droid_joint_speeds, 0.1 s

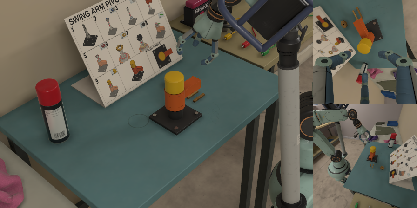R joints -32 -25 108 -9 63 -90, 318 158 288, 40 17 -90, -53 85 -7, 74, tips 0 -46 147, 39 22 147, -39 22 147. Torso joints 247. Base. Camera -506 1112 1104, 56 -53 -63, -72 -70 -5

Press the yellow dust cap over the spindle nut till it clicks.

[0.01, -0.04, 0.03, 0.00, -0.03, -0.01, 0.47, 0.000, 0.000, 0.000, 0.000, 0.000, 0.000, 0.000, 0.000, 0.000, 0.000, 0.000, 0.000, 0.00]
